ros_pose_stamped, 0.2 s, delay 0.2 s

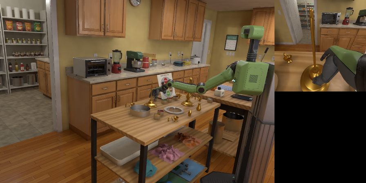R 770 -280 83, 41 33 -85, 65 -76 2, 44, tips 15 6 124, 15 88 125, 7 43 74, -10 41 66. Base. Camera 646 1591 640, 14 -96 -26, -99 -16 5
pose: {position: {x: 0.7697, y: -0.2801, z: 0.0828}, orientation: {x: -0.901, y: -0.338, z: -0.258, w: 0.086}}
gripper: {position: 0.0444}
thumb: {thumb_x: 0.0149, thumb_y: 0.0061, thumb_z: 0.1245}
index: {index_x: 0.0151, index_y: 0.0877, index_z: 0.1254}
middle: {middle_x: 0.0066, middle_y: 0.0433, middle_z: 0.0736}
ring: {ring_x: -0.0101, ring_y: 0.0405, ring_z: 0.0658}
base: {forward: 0.0000, left: 0.0000, turn_left: 0.000}

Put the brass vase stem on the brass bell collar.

pose: {position: {x: 0.7552, y: -0.2926, z: 0.0930}, orientation: {x: -0.907, y: -0.322, z: -0.259, w: 0.082}}
gripper: {position: 0.0447}
thumb: {thumb_x: 0.0149, thumb_y: 0.0054, thumb_z: 0.1246}
index: {index_x: 0.0149, index_y: 0.0879, index_z: 0.1253}
middle: {middle_x: 0.0066, middle_y: 0.0440, middle_z: 0.0732}
ring: {ring_x: -0.0102, ring_y: 0.0409, ring_z: 0.0654}
